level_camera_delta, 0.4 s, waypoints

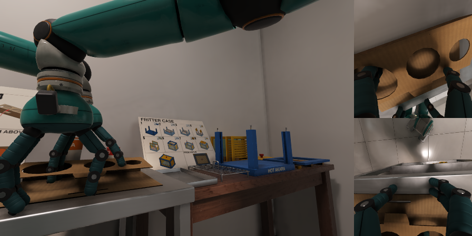R -174 73 249, 7 100 -1, -88 6 -48, 66, tips 0 -42 146, 12 41 147, -12 41 147. L -204 61 385, 20 98 3, 97 -20 11, 126, tips 0 74 146, 12 -74 147, -12 -73 147. Base. Head 15 -8. Camera 93, 0 -14 99, 100 0 0

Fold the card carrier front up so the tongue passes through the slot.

R495503509500500500499t500500500i500500500m500500500 L498515500501501493499t500499500i500500501m500504502 B500500500
